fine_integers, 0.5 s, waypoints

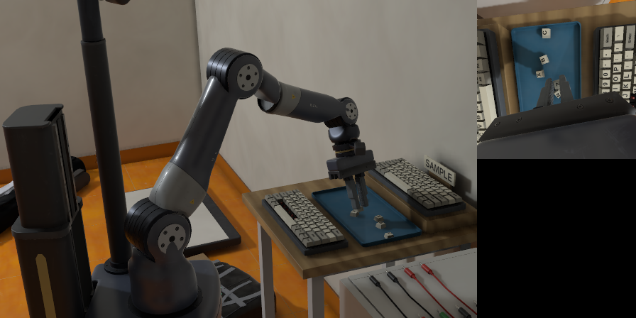R 516 243 51, 18 -29 -94, -85 -53 0, 15. Camera 300 -1347 816, -4 93 -37, 100 2 -6
51565,24337,5122,25662,-14215,4538,1465

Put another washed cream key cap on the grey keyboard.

44975,27465,6726,30991,992,5341,1233
